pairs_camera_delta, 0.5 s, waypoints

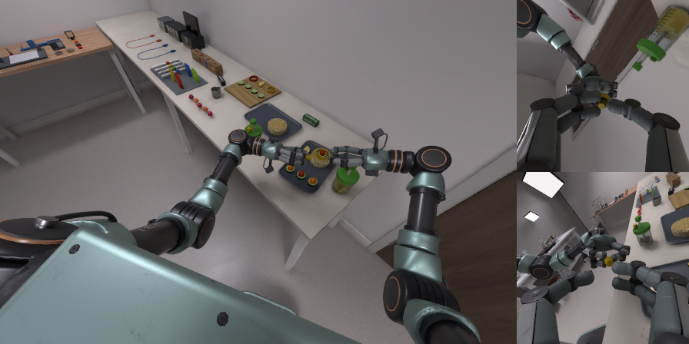R 209 -47 590, -91 -11 41, 42 -33 85, 22, tips 0 -20 129, 12 19 130, -12 19 130. L 156 -48 630, 94 22 -24, 31 -34 89, 7, tips 0 14 129, 12 -10 131, -12 -10 131. Base. Head 20 53. Camera 684, 0 -60 -80

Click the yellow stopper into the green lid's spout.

R: position x=+0 y=+0 z=+0 grip=-1 thumb thumb_x=+0 thumb_y=+0 thumb_z=+0 index index_x=+0 index_y=+0 index_z=+0 middle middle_x=+0 middle_y=+0 middle_z=+0 | L: position x=+16 y=-3 z=-23 rotation rx=-3.2 ry=+9.5 rz=-6.6 grip=-7 thumb thumb_x=+0 thumb_y=-3 thumb_z=-1 index index_x=+0 index_y=+5 index_z=-3 middle middle_x=+0 middle_y=+5 middle_z=-4 | base forward=+0 left=+0 turn_left=+0.0 | head pan=+0.1 tilt=+0.0
